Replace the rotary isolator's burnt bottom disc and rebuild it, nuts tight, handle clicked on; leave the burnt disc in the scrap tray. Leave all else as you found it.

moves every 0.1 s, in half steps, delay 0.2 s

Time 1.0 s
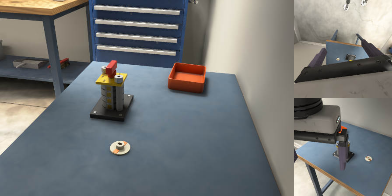C530 R402505352500600499475501597110e439475429

hold
R511504503500498500500
R528512509501492501460
R555522517501484501460e489500549
R577530523500474500460e480494569
R591536529501464499460
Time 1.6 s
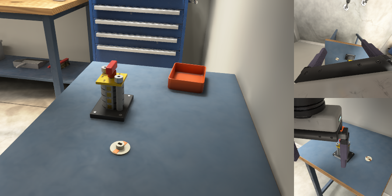C530 R406506353499600500472500596106e440476431

R598540530501458499460
R603542529500452500463
R604540530499448499500
R603540532500446497500
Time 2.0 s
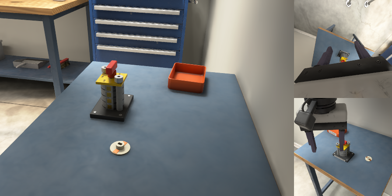C530 R425514359499600500449499586070e436478444

R603540532500444497500
R601540530499444499500
R601540530499446499500
R601540530501450499500
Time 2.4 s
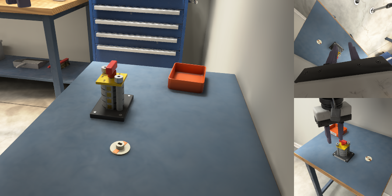C530 R445522366499600500420500561034e434482452

R603540529501454499500
R597538529501460499500
R589534526499466499500
R569526520499476499500
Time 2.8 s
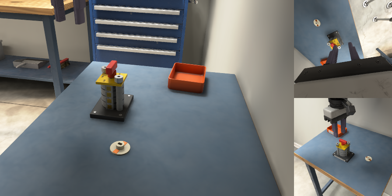C530 R466530372499600500405499530034e434485455

R548518512500486497500
R527510505501494499500
hold
R503500500
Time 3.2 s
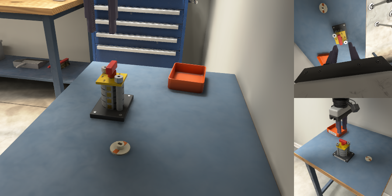C530 R478535376500600500401500515034e435487454

R500500500499500499500
hold
hold
hold
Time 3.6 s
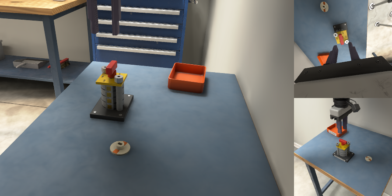C530 R479536376500600500401500515034e435488454

R501514501
R506534503
R510558504500502500500
R513572504
R510574502
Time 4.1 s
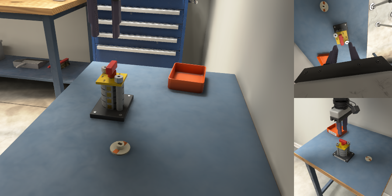C530 R479538376500600500401500515034e435489454

R507564502
R503546500
R501530501
R500516500
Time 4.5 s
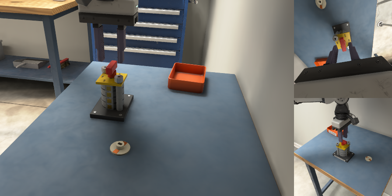C530 R481552377500600500401500516034e436496455

hold
hold
R499498501500502500466
hold
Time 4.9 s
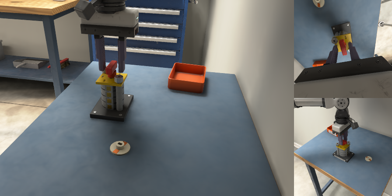C530 R481557377500600500401500516034e436498455

hold
hold
hold
hold
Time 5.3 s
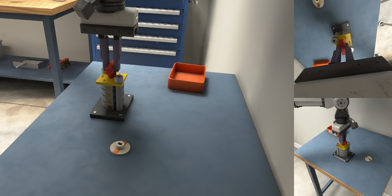C530 R481556377500600500401500516013e436498455

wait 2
R501486499
R501472499
R501456499499502499500
R499456499499508499500
R494470491500518500500
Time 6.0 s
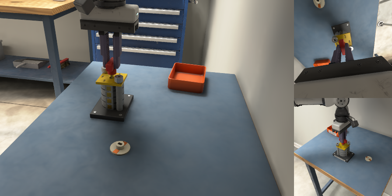C530 R481553377500600500401500516013e436497455

R488484481501528501500
R478504466501548501500
R471522458500564500500
R468536456500578500500
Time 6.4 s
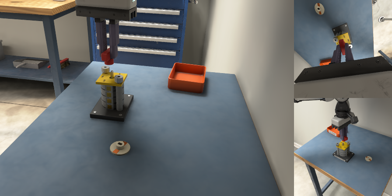C530 R480548375500600500405500531013e436494454

R470540457500586500500
R471542458500590500500
R472542460500590500500
R474542461500590500500
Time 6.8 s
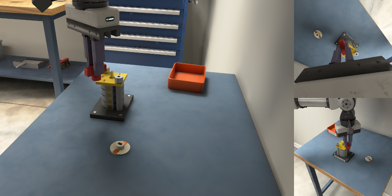C530 R474555366500600500435500576013e439498450

R474544461500592500500e512534475
R474546461500592500500
R474550461500588500500
R477554464499580499500
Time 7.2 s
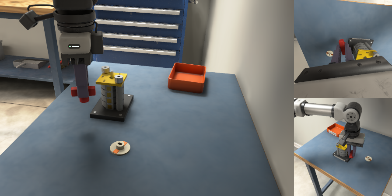C530 R468563358500600500493500600013e442503445

R478556468499568499500
R486548480500544500500
R494536491500522500517
R500520500
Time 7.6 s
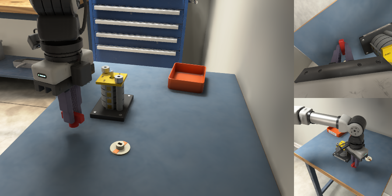C530 R464574351500600499544501590013e443509439

R500508503500502500500
R500500500
hold
hold
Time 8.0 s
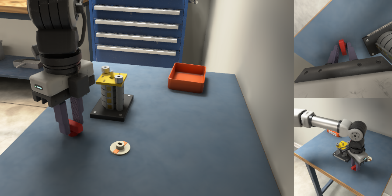C530 R464578350500600499549500587030e444512438

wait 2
R500480500
R501456501500502500494
R506424506500508500500
R514408514500514500500
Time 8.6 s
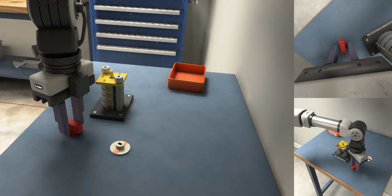C530 R464577350500600499549500587030e444511438

R531404529500520500500
R549414545501524501500
R567432558501528501500
R575450566500528500500e487486532
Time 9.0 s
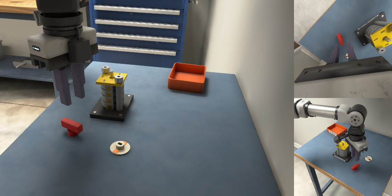C530 R467560353501600499556500583024e443502441

R572480564501524499500e490500527
R561504555501518499500
R540532536500512500500
R522550520500508500500
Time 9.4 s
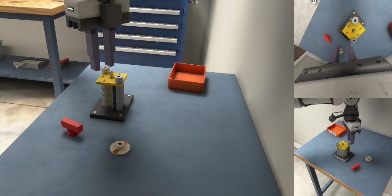C530 R480550366500600499571500571024e440499446

R507552507
R501536501501502499500
R500520500
hold
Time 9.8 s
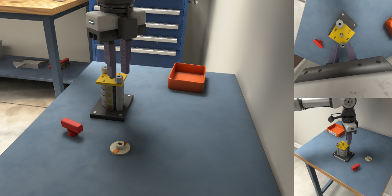C530 R486558371500600500575500566024e440503449

hold
R499500499500500500476
hold
hold
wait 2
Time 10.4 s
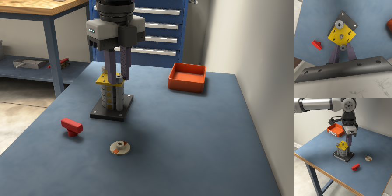C530 R486560371500600500575500566024e440504449

hold
hold
hold
R500498500500454500500
R500498500499410501500
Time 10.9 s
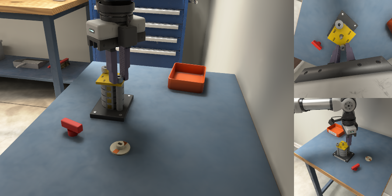C530 R486560371501600500575500566018e440504449

R500498500499384501500
R500500500500382500500
R500500500500380500500e500502500
R500500500499380499500
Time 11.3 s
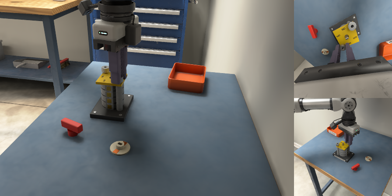C530 R486560371500600500526500597018e440503448

R500500500499380499500
R500500500500382500500
R500500500499382501500
R500500500499382499500
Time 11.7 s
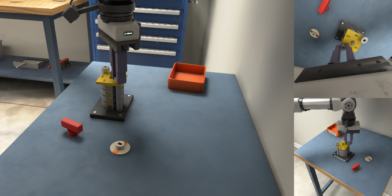C530 R486560371500600500446500584018e440503449

R500500500499380499500
R500500500499380499500
R500500500499380499500e501502499
R500500500499382499500
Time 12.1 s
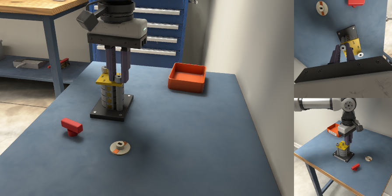C530 R486560371500600500402500518018e440501448

R500500500499382499500
R500500500499382499500
R500500500500380500500
R500500500500380500500
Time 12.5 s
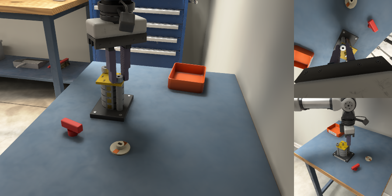C530 R486560371500600500426500432018e440500449

R500500500499380499500
R500500500499382499500
R500500500499382499500
R500500500499380501500
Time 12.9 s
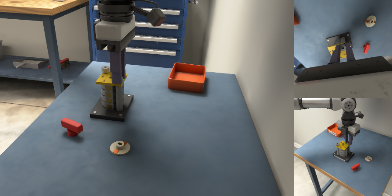C530 R486560371501600500490500401018e440499448

R500500500499380501500
R500500500500382500500e499498501
R500500500500382500500
R500500500499380499500
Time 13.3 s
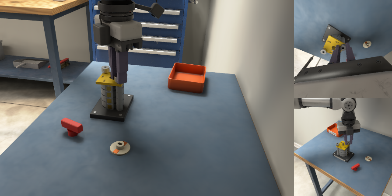C530 R486560371500600500566500425018e440497448

R500500500499380499500
R500500500500388500510
R500500500500428500506
R500500500500470500500
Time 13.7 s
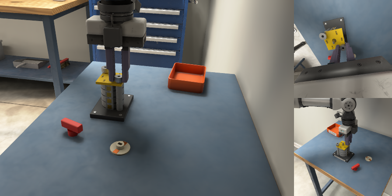C530 R486560371500600500600500497018e439495448

hold
hold
hold
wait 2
R500500500500546500500
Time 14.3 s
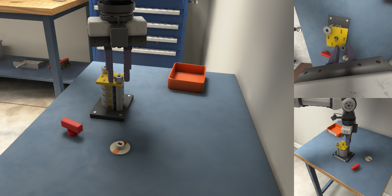C530 R486560371500600500598500519024e439494448

R500500500500592500500
R500500500500618500500
R500502500500618500500
R500502500500620500500
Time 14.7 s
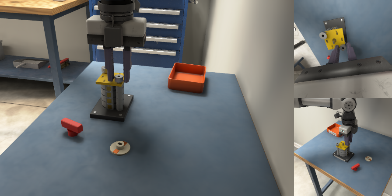C530 R486560371500600500598500480024e439495448

R500500500500620500500
R500498500501620499500
R500500500501620499500
R500500500500620500500
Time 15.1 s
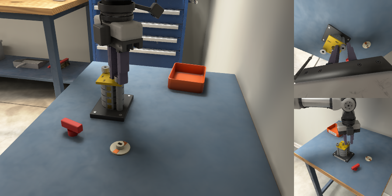C530 R486560371501600499542499409024e439497448

R500500500501620501500
R500500500501620501500
R500500500500620500500
R500500500500620500500
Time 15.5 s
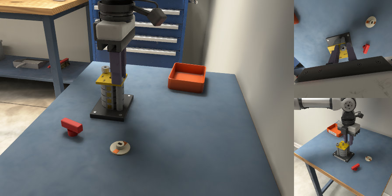C530 R486560371500600500461500408024e440499448

R500500500500620500500e500514503
R500500500500620500500
R500502500500620500500
R500500500501620499500
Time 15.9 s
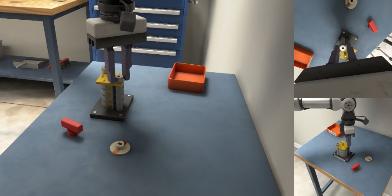C530 R486560371500600499410500457024e440500449

R500500500501620499500
R500498500501620501500
R500500500501618501500
R500500500500620500500
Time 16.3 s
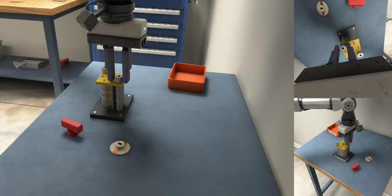C530 R486560371501600500407501537024e440502449

R500500500500620500500
R500500500500620500500
R500500500500620500500
R500500500501620499500
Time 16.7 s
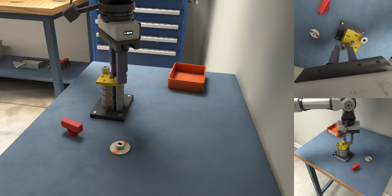C530 R486560371500600500465500594024e440502449

R500500500501612499476
R500502500501580501500
R500502500501542501500
R500500500500514500500
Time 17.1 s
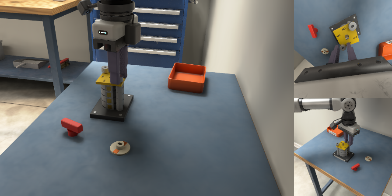C530 R486560371501600500542500591024e440503449

hold
hold
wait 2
R500498500500454500500e500502500
R500498500500406500500
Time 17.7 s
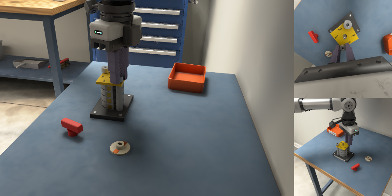C530 R486560371500600500551500586018e440503449

R500498500500380500500
R500498500500380500500
R500498500499380499500
R500498500499380499500e499502504
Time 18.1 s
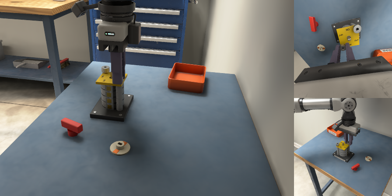C530 R486560371500600500503500600018e440503448

R500500500500378500500
R500500500499378501500
R500500500499378499500
R500500500499380499500
